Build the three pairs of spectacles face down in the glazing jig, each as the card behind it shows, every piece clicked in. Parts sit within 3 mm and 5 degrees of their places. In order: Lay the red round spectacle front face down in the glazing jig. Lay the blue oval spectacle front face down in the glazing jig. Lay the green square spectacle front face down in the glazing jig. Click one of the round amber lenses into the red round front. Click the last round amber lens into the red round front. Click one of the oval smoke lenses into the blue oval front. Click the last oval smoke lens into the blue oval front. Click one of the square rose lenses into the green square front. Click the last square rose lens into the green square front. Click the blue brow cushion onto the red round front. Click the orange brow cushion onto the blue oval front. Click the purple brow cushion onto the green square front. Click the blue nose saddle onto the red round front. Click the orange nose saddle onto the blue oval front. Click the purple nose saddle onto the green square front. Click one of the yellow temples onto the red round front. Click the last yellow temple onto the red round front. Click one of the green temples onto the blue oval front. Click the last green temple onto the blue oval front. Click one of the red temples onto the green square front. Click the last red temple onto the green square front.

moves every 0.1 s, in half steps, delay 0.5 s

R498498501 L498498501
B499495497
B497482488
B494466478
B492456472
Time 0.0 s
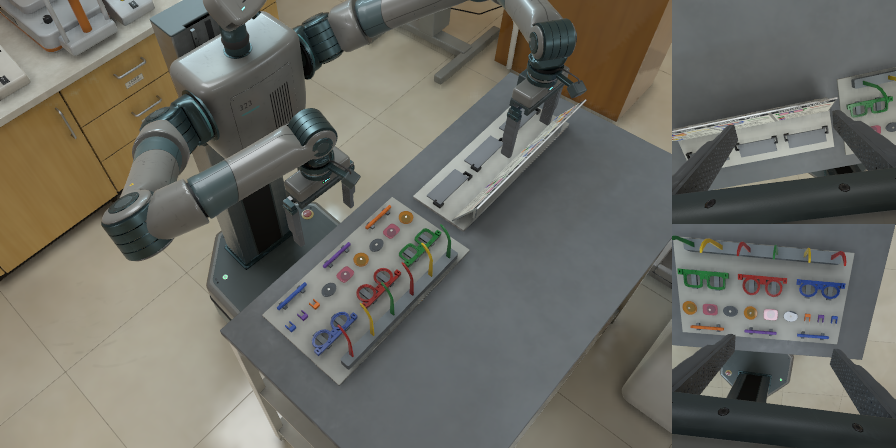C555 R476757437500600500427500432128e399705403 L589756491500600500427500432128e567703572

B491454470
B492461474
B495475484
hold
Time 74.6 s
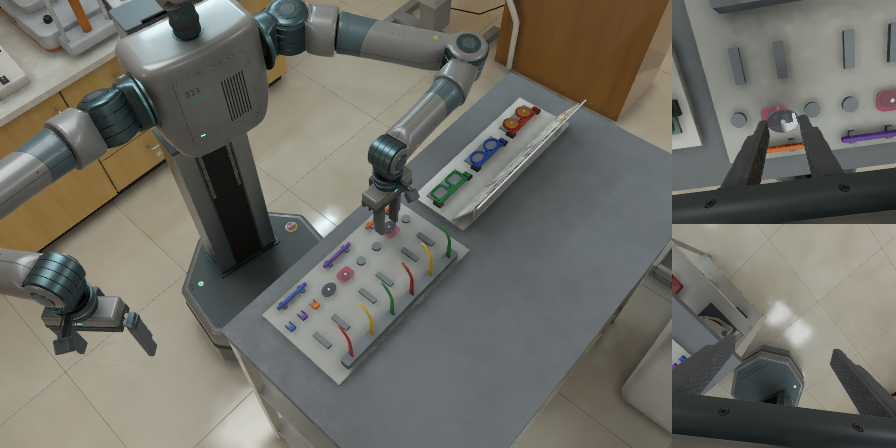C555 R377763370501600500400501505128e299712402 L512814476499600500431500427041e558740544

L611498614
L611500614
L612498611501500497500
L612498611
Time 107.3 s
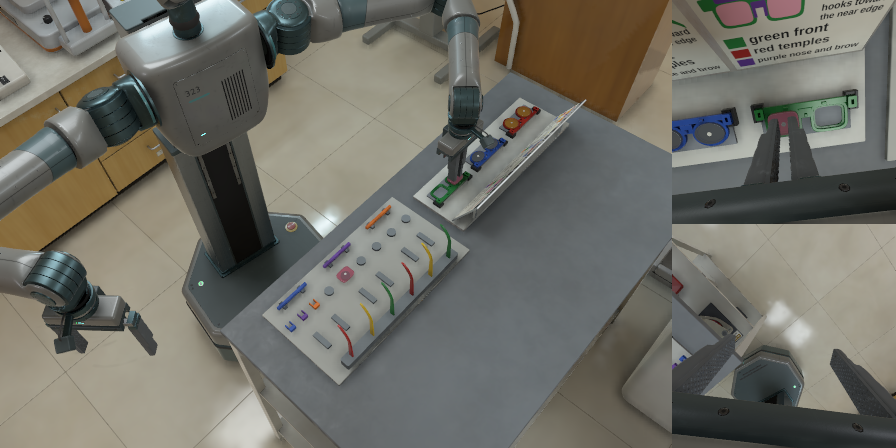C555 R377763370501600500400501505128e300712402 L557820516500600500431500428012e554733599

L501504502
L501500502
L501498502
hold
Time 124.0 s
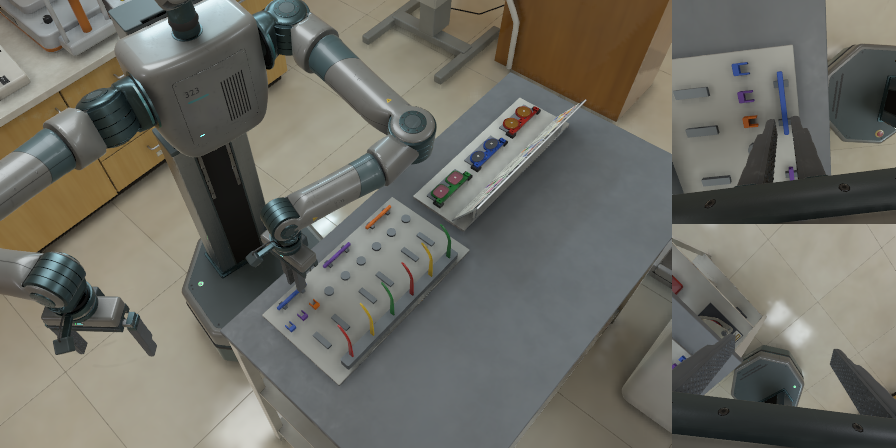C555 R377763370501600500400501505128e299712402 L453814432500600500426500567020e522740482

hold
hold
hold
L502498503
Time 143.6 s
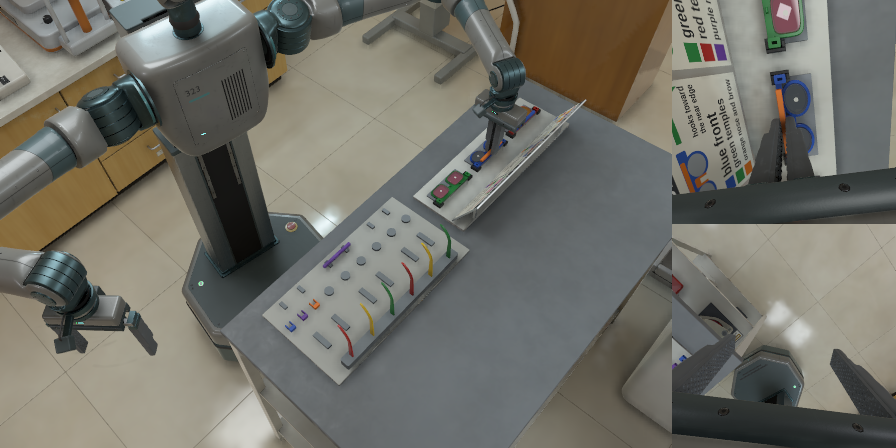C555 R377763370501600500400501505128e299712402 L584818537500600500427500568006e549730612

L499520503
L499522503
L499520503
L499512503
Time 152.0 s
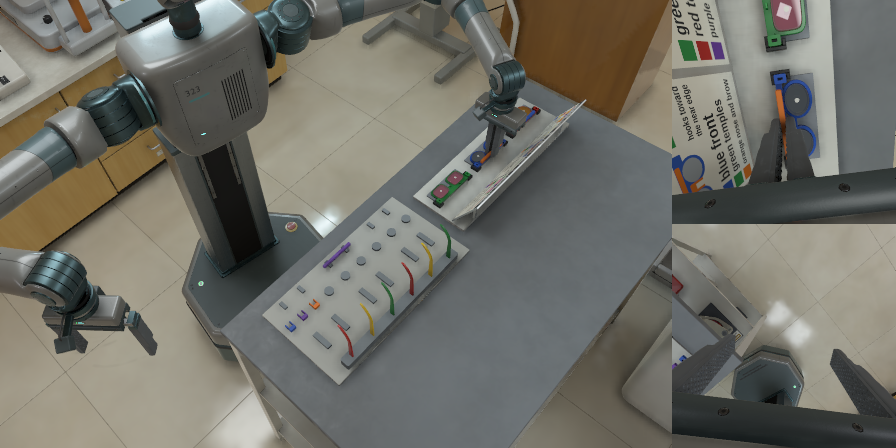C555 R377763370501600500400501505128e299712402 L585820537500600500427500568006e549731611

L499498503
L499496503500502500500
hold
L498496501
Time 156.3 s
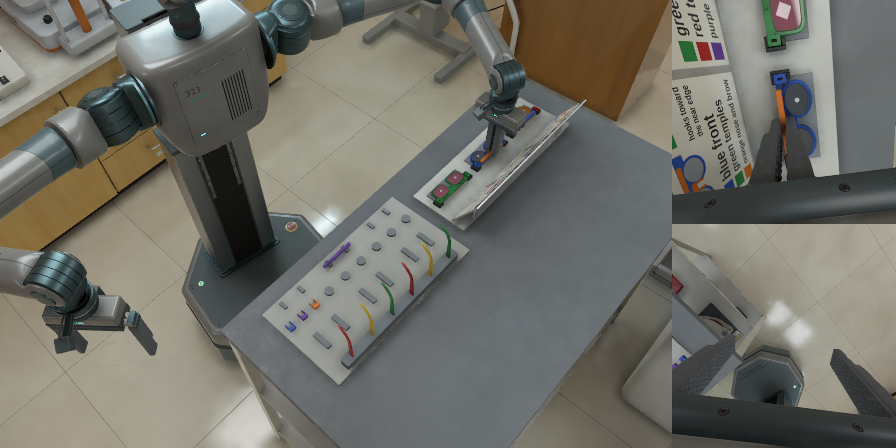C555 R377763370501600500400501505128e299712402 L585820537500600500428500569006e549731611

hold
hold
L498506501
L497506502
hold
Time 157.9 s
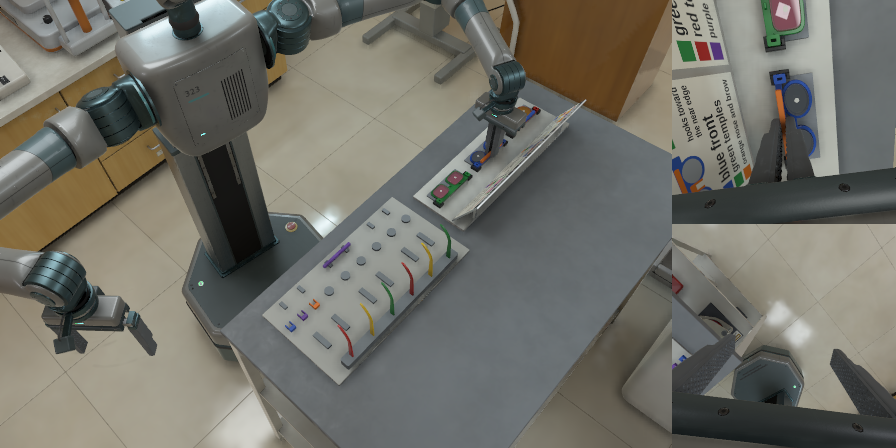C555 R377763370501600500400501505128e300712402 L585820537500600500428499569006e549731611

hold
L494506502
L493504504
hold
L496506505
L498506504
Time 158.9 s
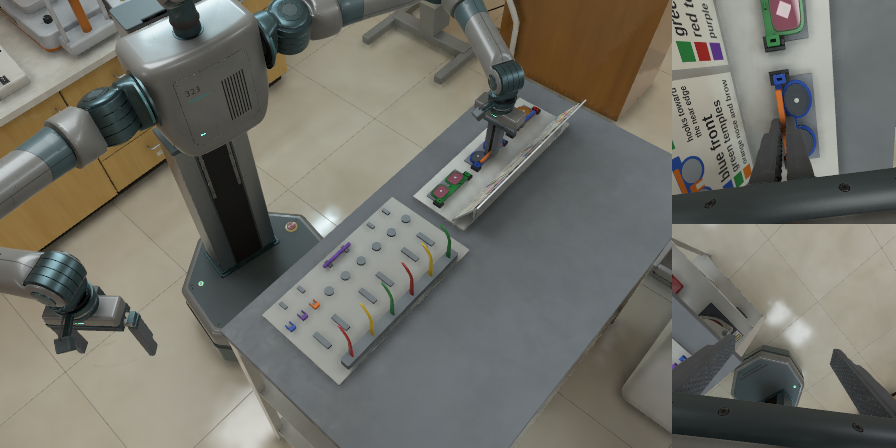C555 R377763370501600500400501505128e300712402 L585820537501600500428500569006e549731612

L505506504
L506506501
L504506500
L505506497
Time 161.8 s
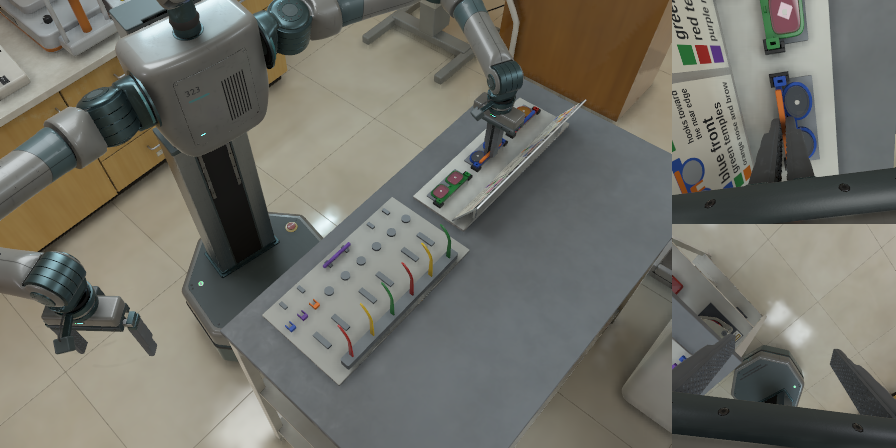C555 R377763370501600500400501505128e299712402 L584820537501600499428501569006e548731612

L509506504
L511506502
L508506505
L500506504501498497500
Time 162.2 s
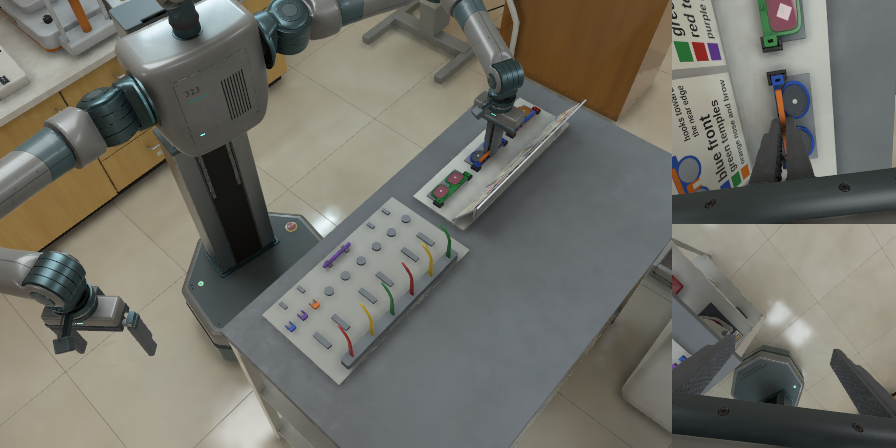C555 R377763370501600500400501505128e299712402 L584820538500600499427500569006e548731613

L498506504
hold
hold
hold
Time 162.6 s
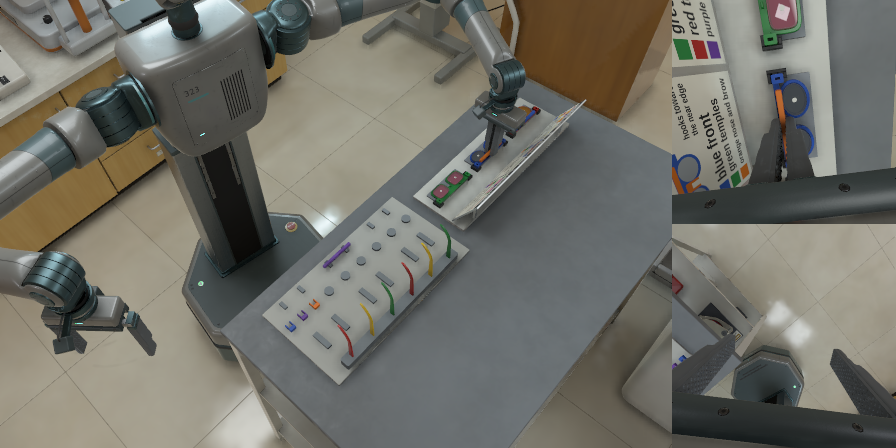C555 R377763370501600500400501505128e300712401 L585820538499600500427499569006e549731612

L500506500
L502504496
L503506493
L504506491
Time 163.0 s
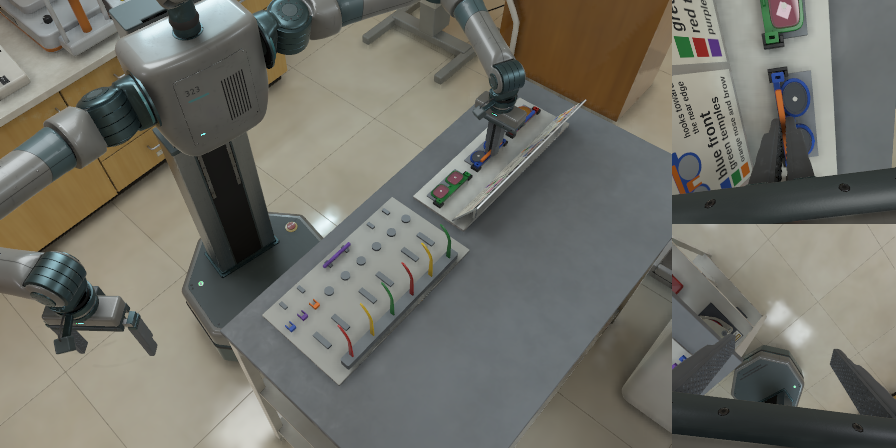C555 R377763370501600500400501505128e300712401 L585820538500600500427500568006e549731612

L502504489
L503504486
L502504485
L501504483
hold
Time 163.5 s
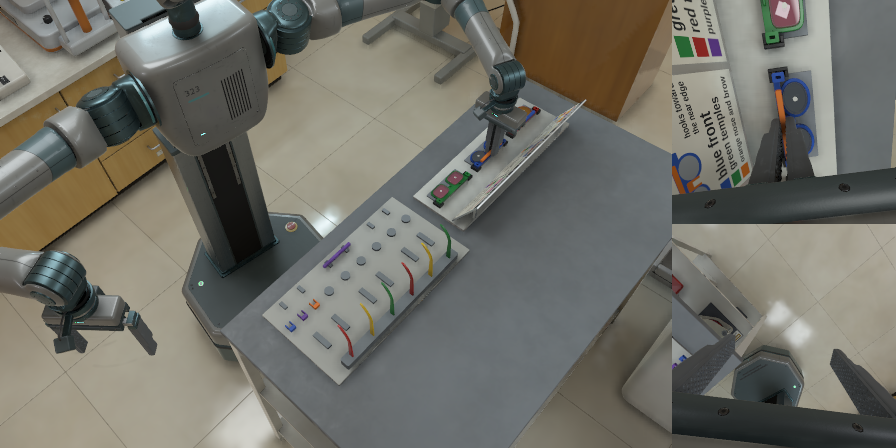C555 R377763370501600500400501505128e300712401 L585820538500600501427499568006e549731611

L498504494
L498502504497502499500
hold
L498502504500502500500
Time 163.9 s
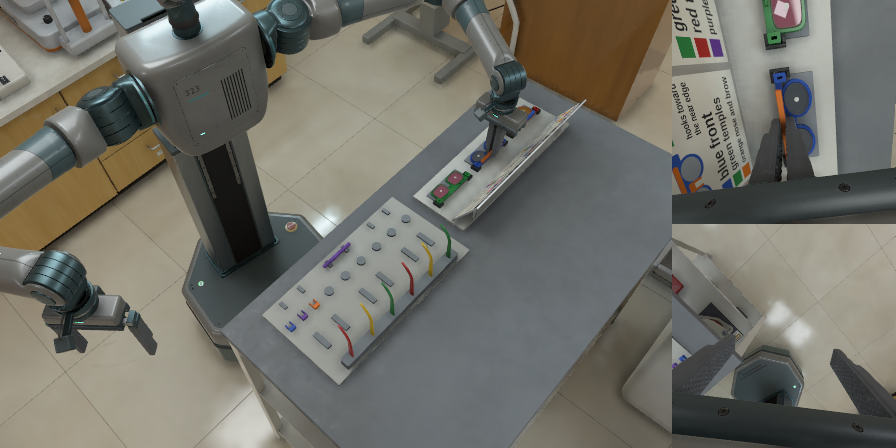C555 R377763370501600500400501505128e300712401 L585820537500600502427498568007e549732610

L498504501
L500508500
L498512501
L498514501
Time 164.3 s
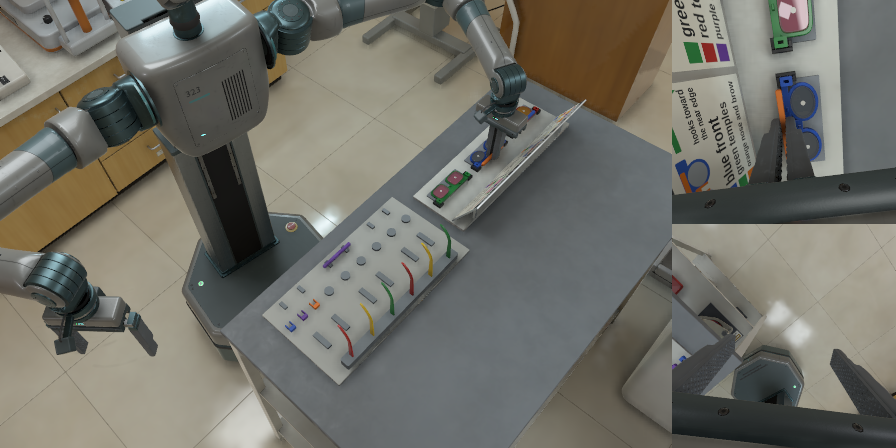C555 R377763370501600500400501505128e299712402 L585821536500600500427500569006e549732610

L498516501500500500500
L498516501501500502500
L498518501
L499520503
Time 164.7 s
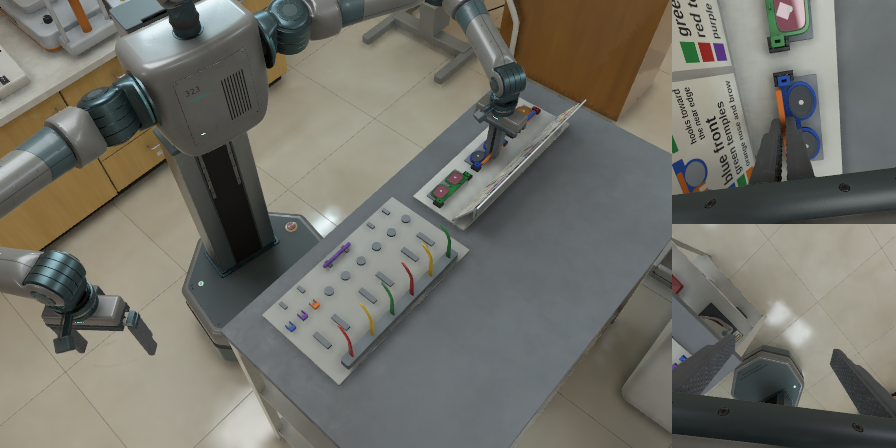C555 R377763370501600500400501505128e300712402 L585821536500600500427500569006e549732610

L498522504501500502500
L498522504502500503500
L498524504
L498526504502500503500
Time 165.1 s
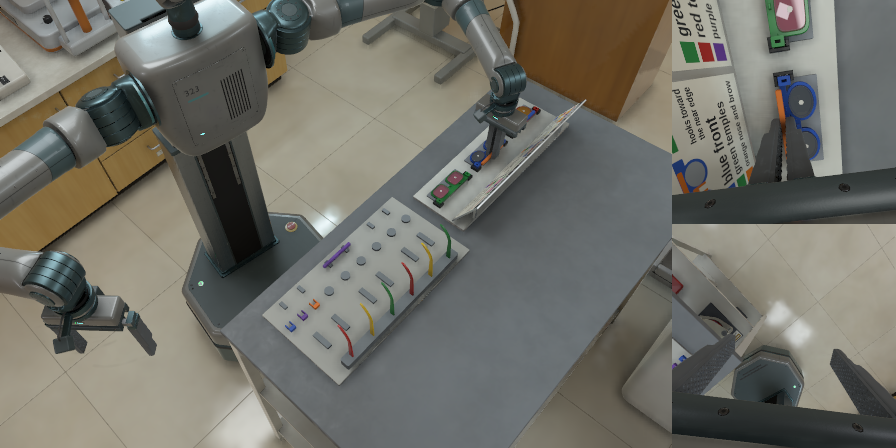C555 R377763370501600500400501505128e300712401 L585821536500600500427499569006e550732610

L497528507502502503500
L497530507502502503500
L497532507502502503500
L497534507505502504500
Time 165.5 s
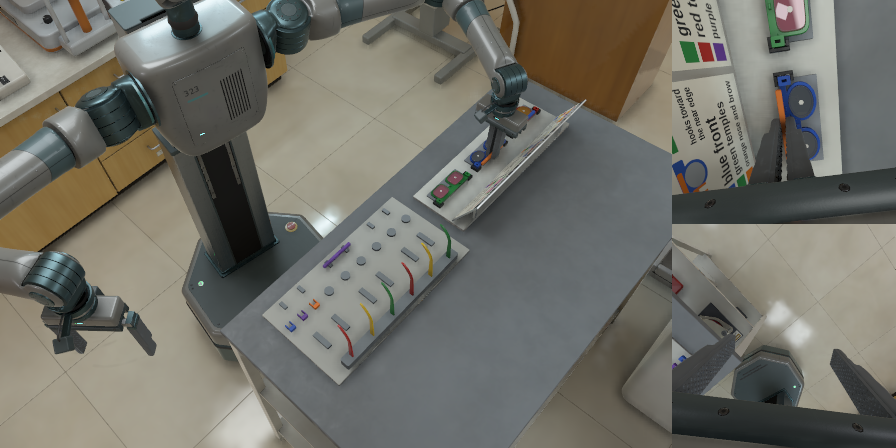C555 R377763370501600500400501505128e300712401 L585821536498600502427498569006e550732609

L495536508
L496538509505500504500
hold
L495540510505498504500
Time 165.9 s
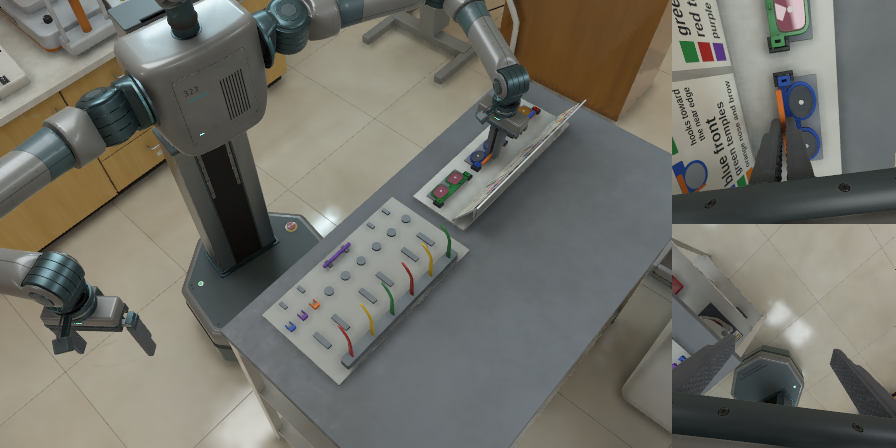C555 R377763370501600500400501505128e300712401 L585821536497600503428496569006e550733608

L495542510
L495544510503498505500
L495546510503498505500
L494544513503498505500
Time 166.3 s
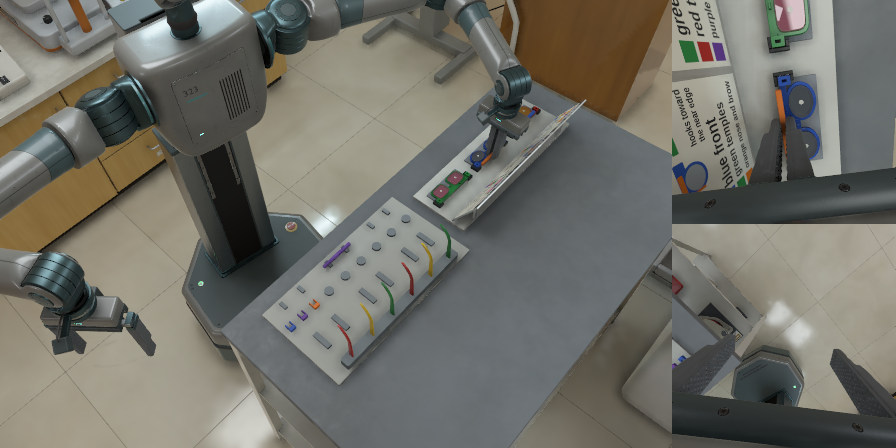C555 R376763370501600500400501505128e300712401 L585821536496600504428494569006e551733606

L495534510503498505500
L495524510
L495516510
L496512512
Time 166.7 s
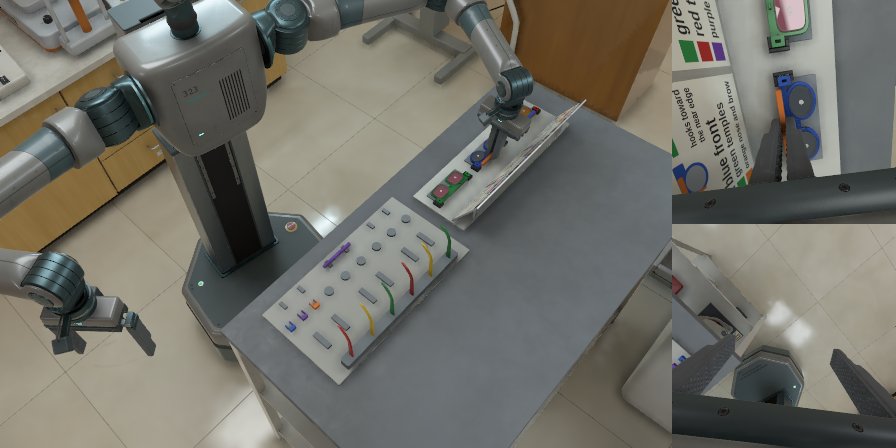C555 R376763370501600500400501505128e300712401 L585821536495600506428492569006e551733606

L496510512
L498508511
L498506508
hold
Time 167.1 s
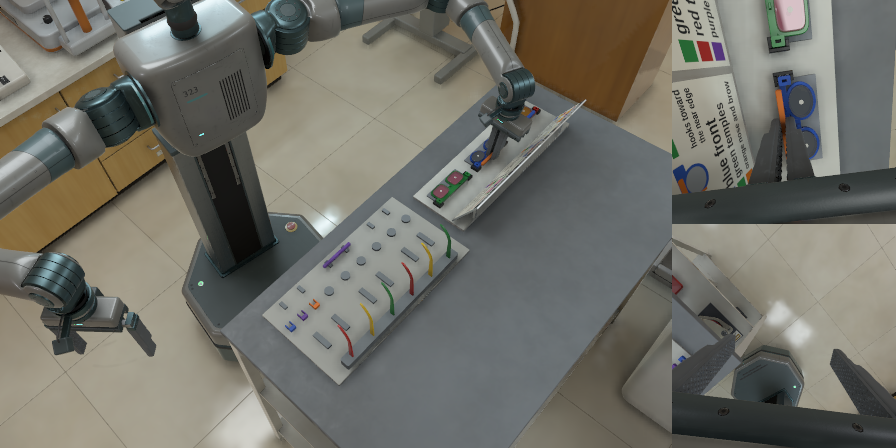C555 R377763370501600500400501505128e300712401 L585821536493600507428490568006e552734605

L497506507
hold
L494506506
hold
L493506504
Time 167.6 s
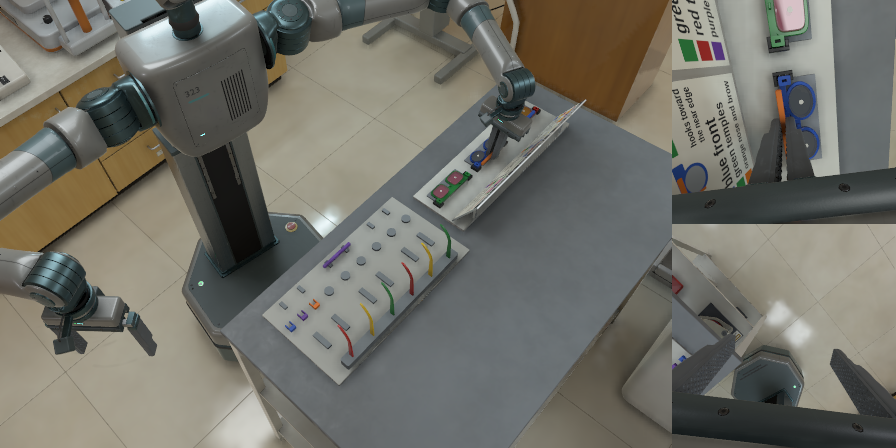C555 R377763370501600500400501505128e299712402 L585821536493600507428490568006e552733605

L492506505
L493506507
L491506508
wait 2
L492504510
hold
L495506510
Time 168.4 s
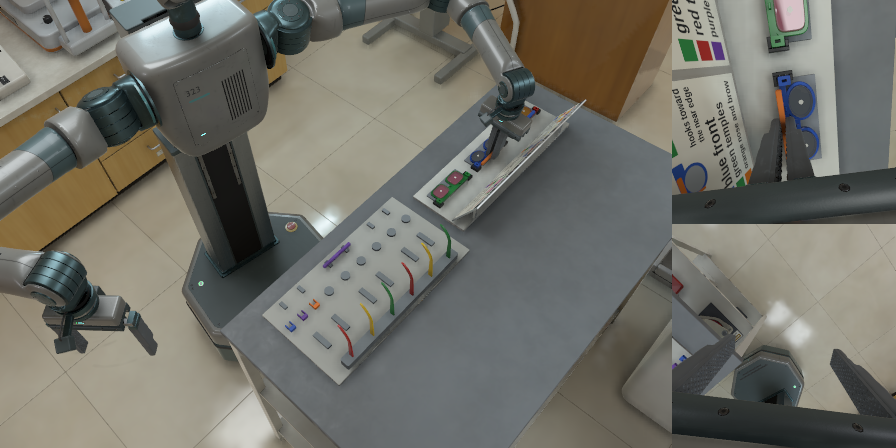C555 R377763370501600500400501505128e299712402 L585821536493600507427491568006e552733605

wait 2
L498506511
L498506508
L500506507
L500508507
hold
L502508506
L502506503
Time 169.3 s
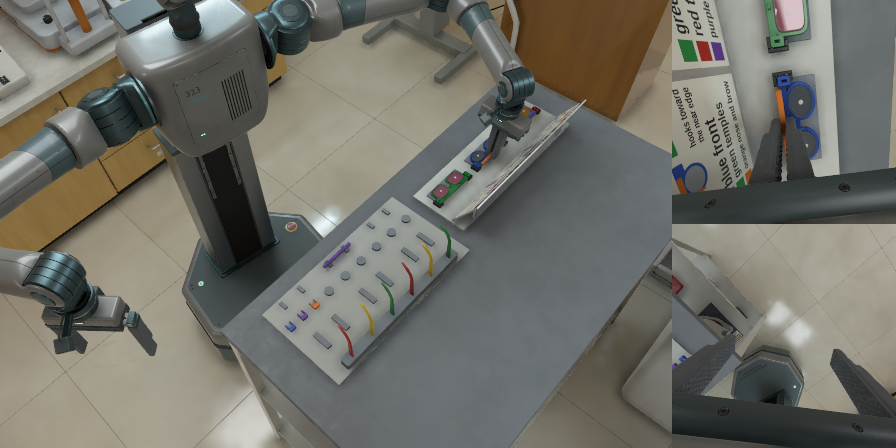C555 R377763370501600500400501505128e299712402 L585821536493600506428491568006e551733606

L501508502
L498508501
L498506501
L497506499
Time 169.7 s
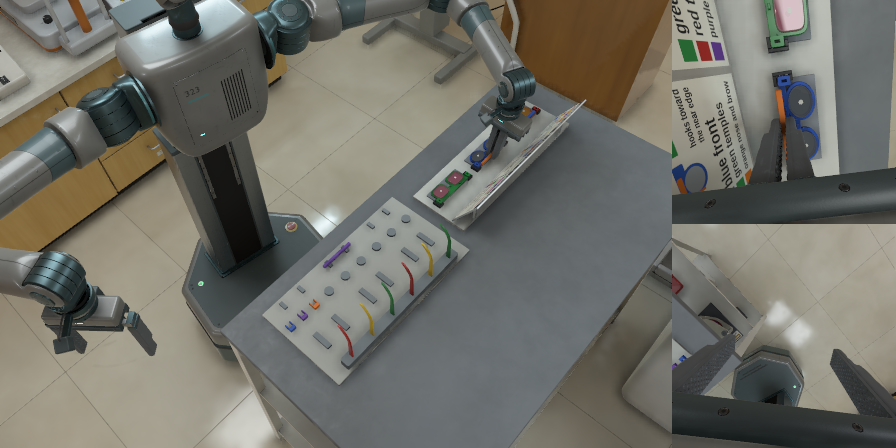C555 R377763370501600500400501505128e299712402 L585821536493600507428490568006e552733605

L496506498
L495506496
L493506497
L492504498
L490504499
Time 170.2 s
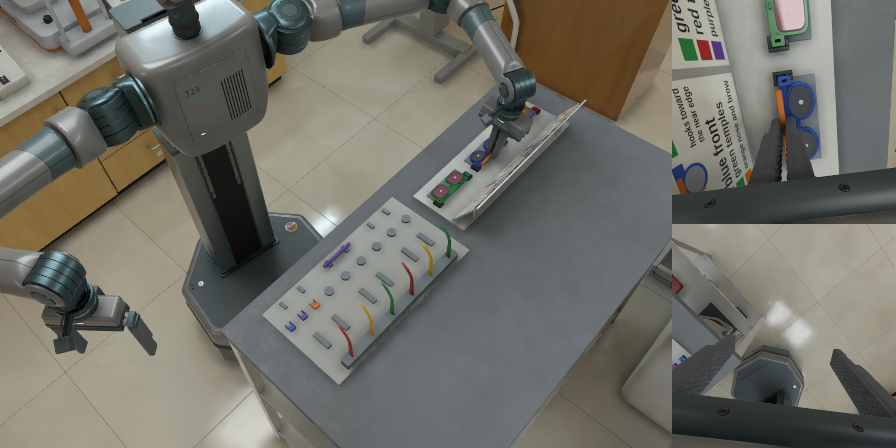C555 R377763370501600500400501505128e300712401 L585821536492599507427489568006e552734605

hold
L489504502
hold
L490504506
hold
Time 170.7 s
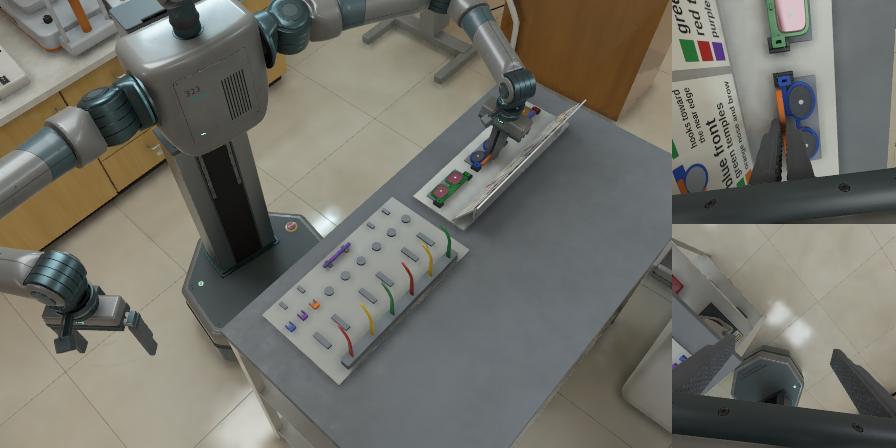C555 R377763370501600500400501505128e300712402 L585821536493599508427489568006e552734604

L490504511
L491504513
hold
L495504515
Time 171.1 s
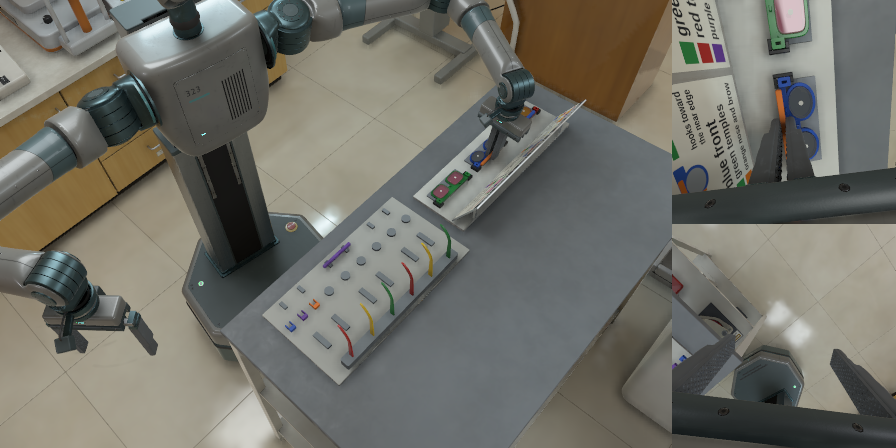C555 R377763370501600500400501505128e299712402 L585821536493600507427490568006e552734605

L495506515502500503500
L497506514502502503500
L500506512
L501508509504504502500
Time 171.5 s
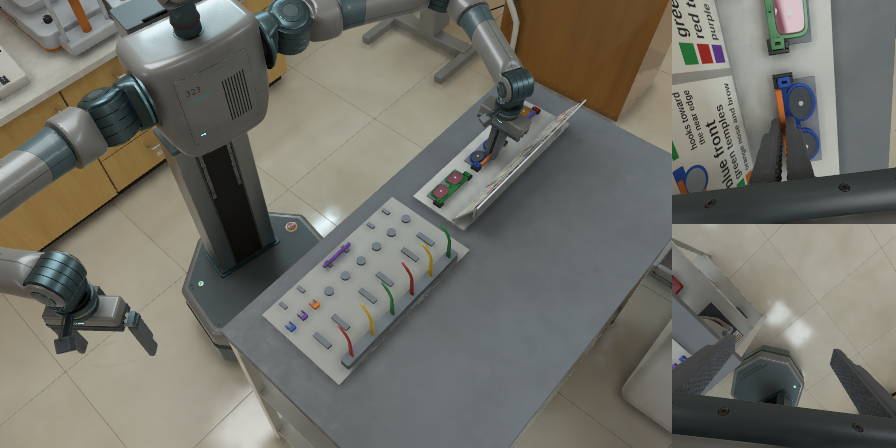C555 R377763370501600500400501505128e299712402 L585821536494600506428491568006e551733606

L500508504
L501508502503502501500
L502508499503498501500
L502508499501496502500
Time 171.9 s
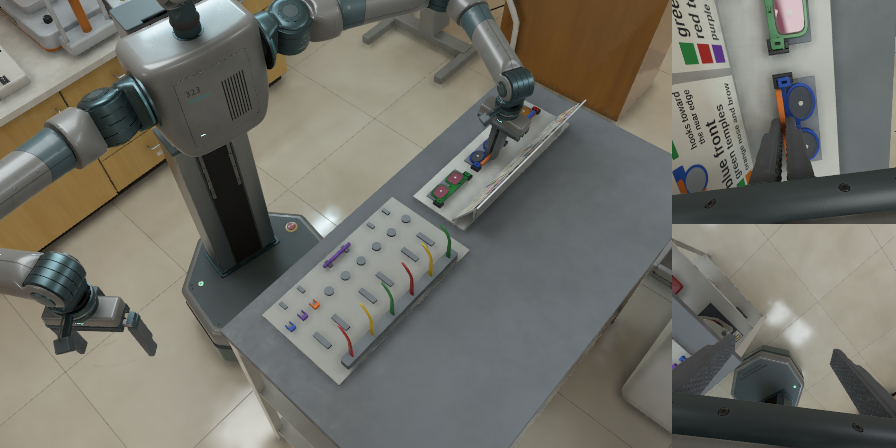C555 R377763370501600500400501505128e299712402 L585821536493600506428491569007e551733606

L502508499500492500500
hold
L500506500
L501506502
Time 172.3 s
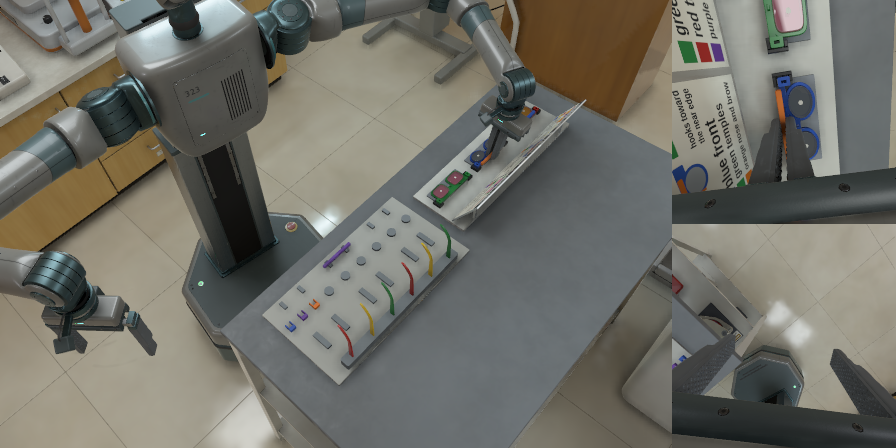C555 R377763370501600500400501505128e299712402 L585821536493599507428490569007e552734605

hold
L503506501
hold
hold
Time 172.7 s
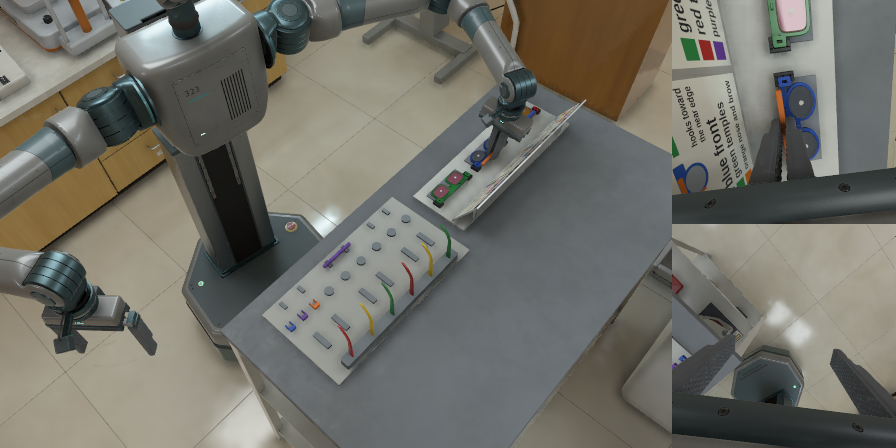C555 R377763370501600500400501505128e300712401 L585821536492599507427489567007e552734604

L504500500499500498500
L504494500497500495500
L504490502493502493500
L500488507491502489500
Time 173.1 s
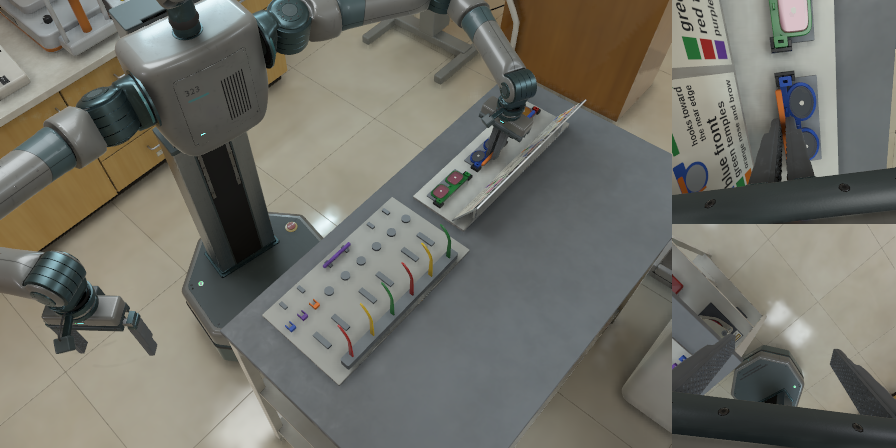C555 R377763370501600500400501505128e300712402 L585821536492599507426489566007e552734604

L496488512490502488500
L494490513490502488500
hold
L496496505495502496500
L498498501
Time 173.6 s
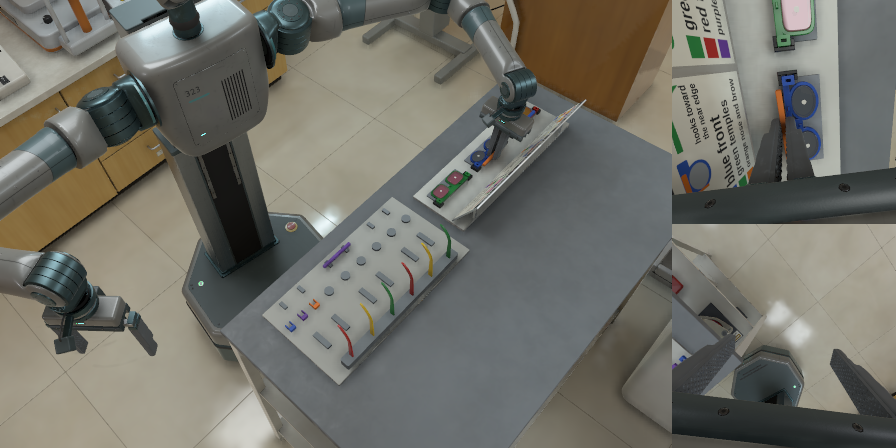C555 R377763370501600500400501505128e300712402 L586821535494600506426491567006e552734605

hold
hold
hold
hold
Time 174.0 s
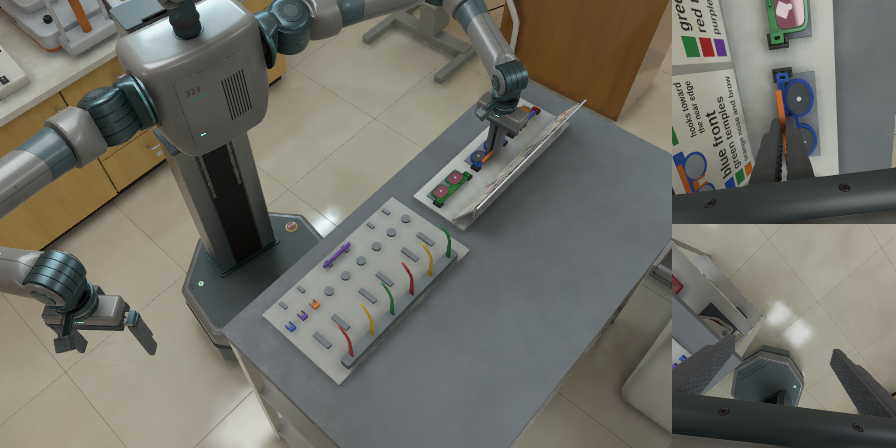C555 R377762370501600500400501505128e299712402 L586819537500600501427500568006e549732611

hold
L496498500
L494498502
L492500503
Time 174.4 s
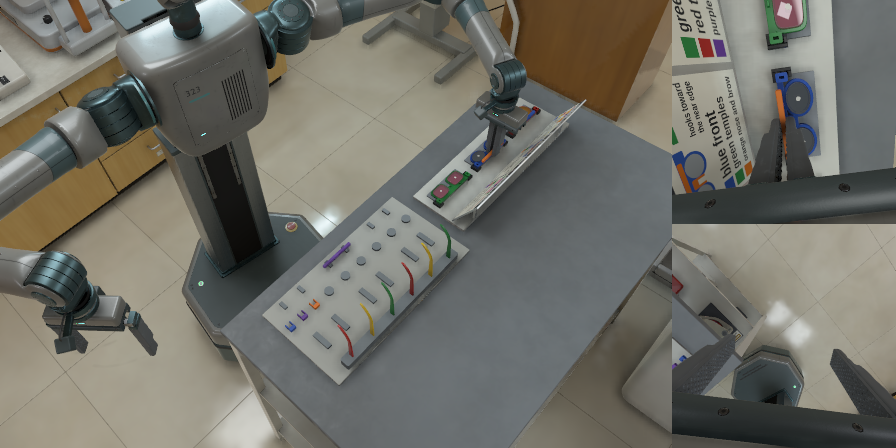C555 R377763370501600500400501505128e300712402 L586819537500600500427500568006e549731612

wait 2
L498502501
hold
L498504501500500500510
L498502501500500500507
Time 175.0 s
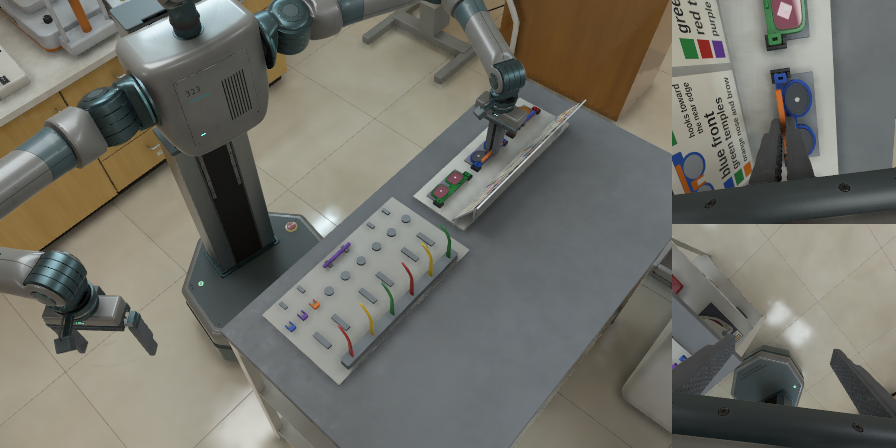C555 R377763370501600500400501505128e299712402 L585819537500600500427500568006e548731612

hold
hold
L498500501
L498496501
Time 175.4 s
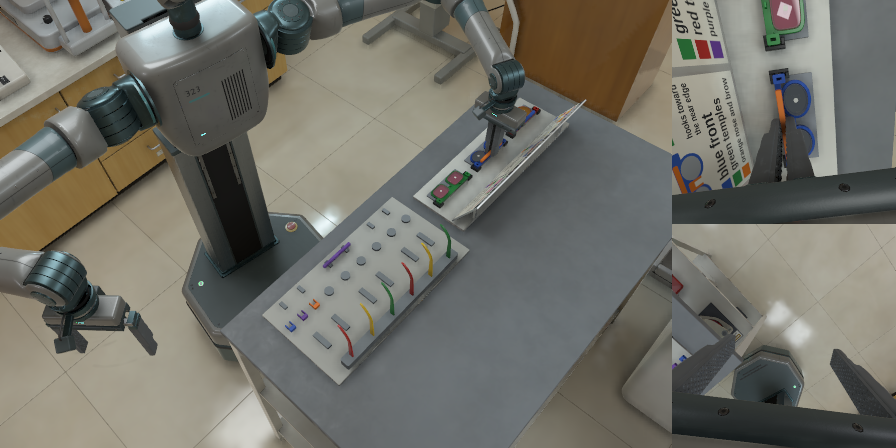C555 R377763370501600500400501505128e299712402 L585820537500600500427500568006e549731612

L498494501
hold
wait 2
L498496501
hold
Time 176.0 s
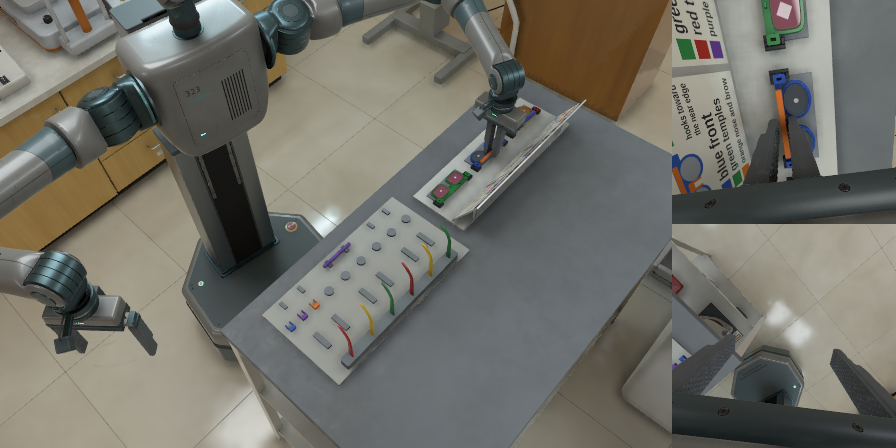C555 R377763370501600500400501505128e299712402 L585820537500600500427500568013e549731612

hold
L500498500500502500500
L500500500500502500487
hold
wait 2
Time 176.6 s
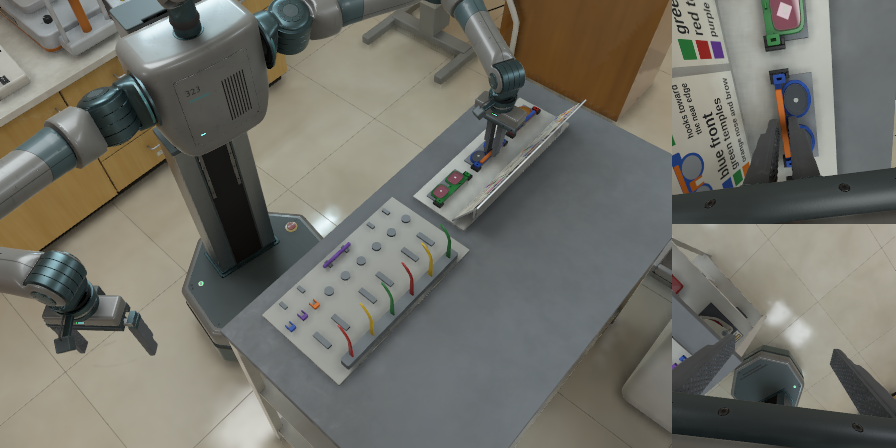C555 R377763370501600500400501505128e299712402 L585819537500600500427500568013e548731612

hold
L498504501
L498508501
L498514501
L498520501
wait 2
L498510501501500502500
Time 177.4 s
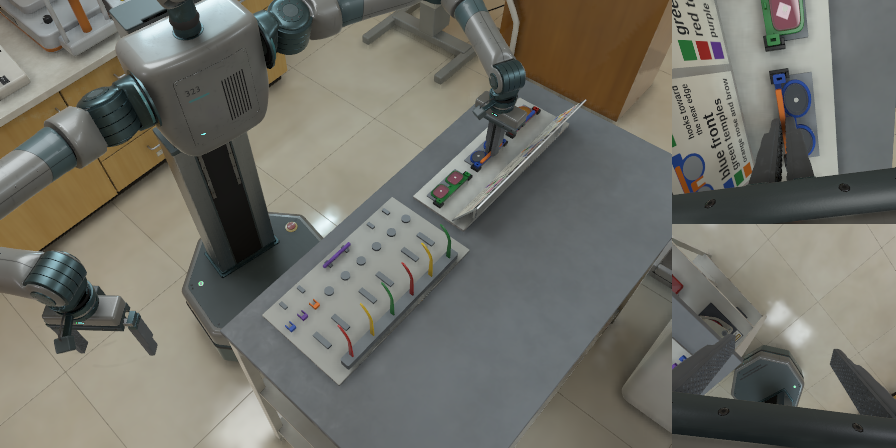C555 R377763370501600500400501505128e299712402 L585819537500600500427500569006e549731612

L498502501
L498500501
hold
hold
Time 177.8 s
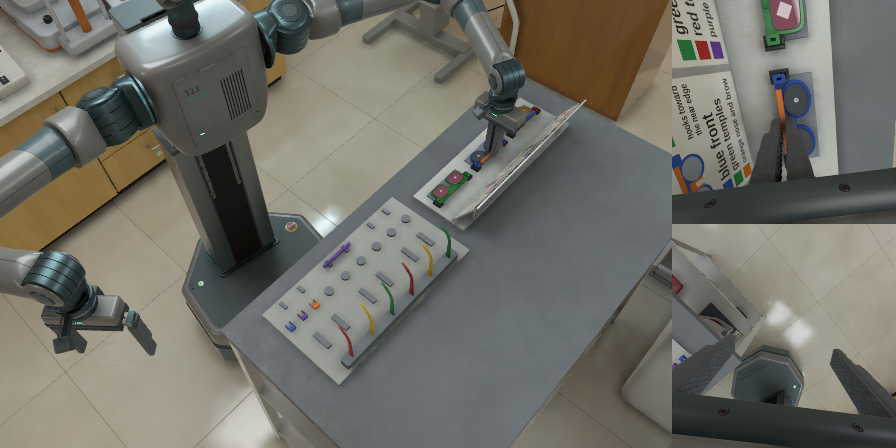C555 R377763370501600500400501505128e300712401 L585820537500600500427500569006e549732612

hold
hold
hold
L498500501500500500510
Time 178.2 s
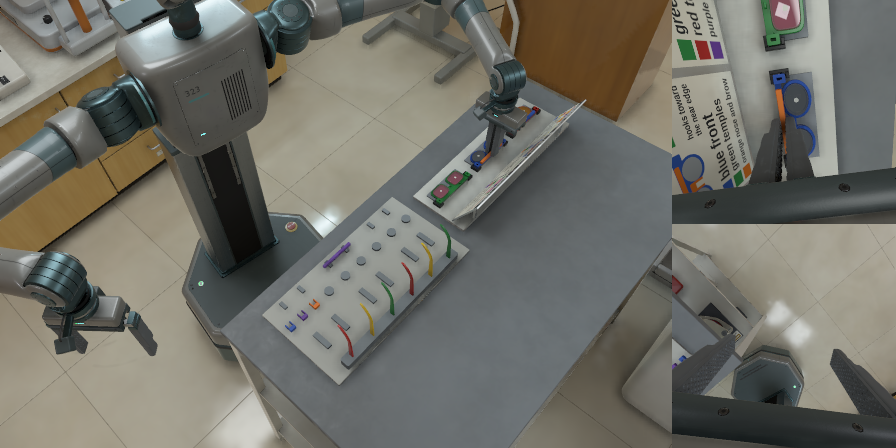C555 R377763370501600500400501505128e300712401 L585820537500600501427499569006e549732611

L498500501500500500508
hold
hold
L498494501
L498482501
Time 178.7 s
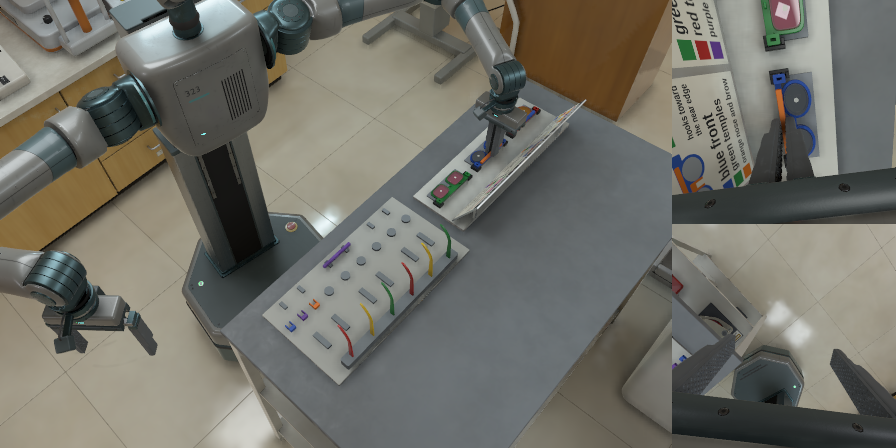C555 R377763370501600500400501505128e300712402 L585820537500600501427499569006e549732611

L496470498
L479462485
L453462468
L423470447
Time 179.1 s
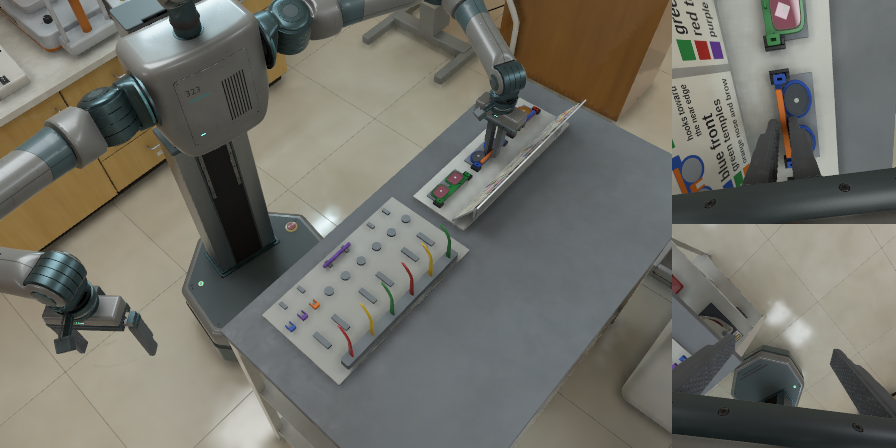C555 R377763370501600500400501505128e299712402 L585820537500600501427499569014e549732611

L403480429500500500506
L390490421
L382496416
L381498415e527514438
